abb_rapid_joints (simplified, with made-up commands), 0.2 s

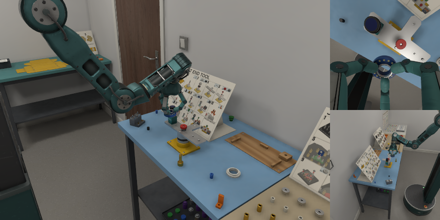R joints 4 26 89 44 -112 102, 514 43 1038, 2 0 -100, 5 -100 0, 28, tips 0 -24 136, 19 11 136, -19 11 137. Torso joints 844. Base. Camera -56 -765 1529, 50 75 -44, 83 -56 -2
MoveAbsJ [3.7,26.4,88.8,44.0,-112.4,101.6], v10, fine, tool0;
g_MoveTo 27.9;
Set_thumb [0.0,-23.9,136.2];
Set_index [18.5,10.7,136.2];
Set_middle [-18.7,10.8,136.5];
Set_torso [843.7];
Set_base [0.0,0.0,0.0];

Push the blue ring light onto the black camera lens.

MoveAbsJ [-1.1,32.5,81.2,42.4,-109.3,103.8], v300, fine, tool0;
g_MoveTo 13.3;
Set_thumb [0.0,-18.9,134.0];
Set_index [11.5,6.7,132.2];
Set_middle [-11.7,6.8,132.5];
